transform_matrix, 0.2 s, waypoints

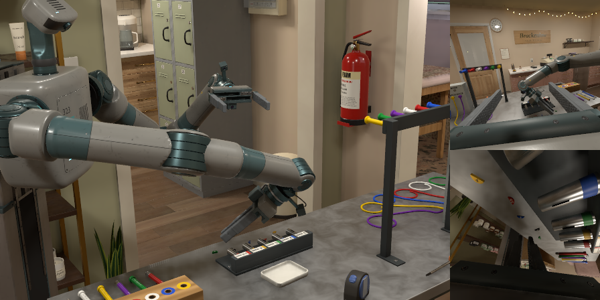R 546 -28 32, -74 -8 -67, 10 -99 0, 15. L 557 266 319, 49 -87 -7, -87 -49 5, 128. Camera 846 -1427 718, -20 93 -30, 98 20 -3
right matrix: 0.664 0.105 -0.740 0.546 0.070 -0.994 -0.078 -0.028 -0.744 0.000 -0.668 0.032; gripper: 0.015
left matrix: 0.080 -0.869 0.488 0.557 -0.034 -0.491 -0.870 0.266 0.996 0.053 -0.069 0.319; gripper: 0.128

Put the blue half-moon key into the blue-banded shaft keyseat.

right matrix: 0.655 -0.198 -0.729 0.552 -0.130 -0.980 0.149 -0.026 -0.744 -0.003 -0.668 0.049
left matrix: 0.079 -0.869 0.488 0.556 -0.036 -0.492 -0.870 0.265 0.996 0.051 -0.070 0.319
